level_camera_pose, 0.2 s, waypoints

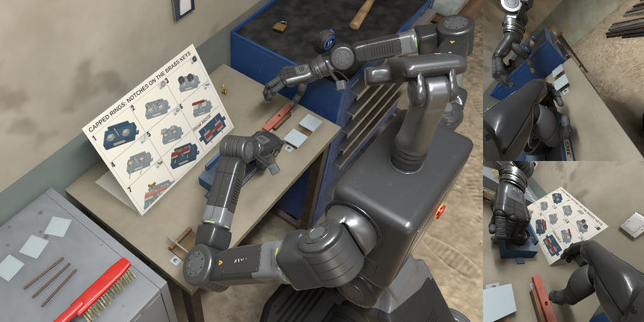R 122 1036 1054, -40 91 -6, -90 -41 -14, 68, tips 15 5 125, 24 88 126, 6 89 125, -10 40 66, -22 39 60. L 91 1108 878, 12 98 15, -62 19 -76, 10, tips 18 -29 106, 18 -64 108, 6 -44 74, -10 -40 66, -21 -39 60. Base. Camera 1157, 0 78 62, 100 0 0
R530759513460591494410459486068t500500500i500500500m500500500r500500500l500500500 L523777470512598515438519424010t500500500i500500500m500500500r500500500l500500500 B500500500

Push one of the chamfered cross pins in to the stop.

R531759513460591494410459486068m501500500r500499499l501500499 L521777471512598515438519424010m500500501r500499499
